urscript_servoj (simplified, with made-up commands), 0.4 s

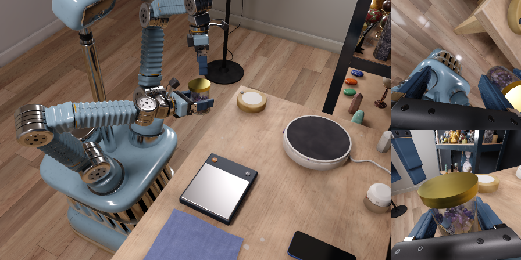R joints -59 -12 -17 129 80 10 70, 376 67 906, 49 85 -20, 87 -47 16, 70. L joints -24 -11 8 87 -15 104 -121, 310 191 944, 14 -11 -98, 51 -84 17, 94. Torso joints 242. Camera 804 -837 1743, -32 63 -70, 89 46 1
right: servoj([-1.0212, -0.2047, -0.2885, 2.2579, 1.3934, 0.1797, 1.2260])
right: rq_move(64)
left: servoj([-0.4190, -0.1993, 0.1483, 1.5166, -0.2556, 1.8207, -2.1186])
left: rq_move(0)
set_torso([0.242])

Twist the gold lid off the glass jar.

right: servoj([-1.0295, -0.1842, -0.3216, 2.3830, 1.9676, 0.2449, 0.6031])
right: rq_move(91)
left: servoj([-0.4462, -0.1358, 0.1886, 1.4825, -0.2535, 1.8151, -2.0959])
